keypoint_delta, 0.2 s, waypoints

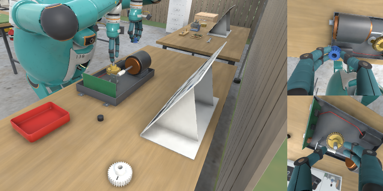R -114 317 822, 0 100 0, 2 0 100, 42, tips 0 -30 146, 12 29 147, -12 29 147. L -29 285 1011, -1 100 0, -43 0 -90, 20, tips 0 19 145, 12 -17 146, -12 -19 147. Base. Camera 1272, 4 53 85, 100 -7 0

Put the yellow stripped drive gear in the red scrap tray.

R500507500500500496500500505i500500500m500500500 L500500499506500514493500488t500483493i500513495m500517494 B500500500
